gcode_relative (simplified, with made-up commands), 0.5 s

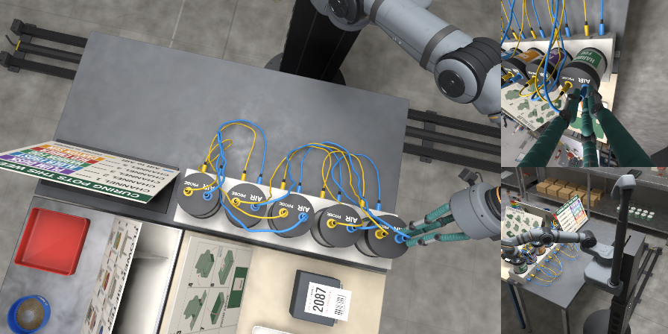R 681 228 234, 35 -38 -86, -52 68 -52, 17. Base. Camera 768 -158 1058, -20 -1 -98, -19 98 3

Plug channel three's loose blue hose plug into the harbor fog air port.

G91 G1 X-0.5 Y-0.5 Z-4.3 A0.0 B0.0 C0.0 S0.0
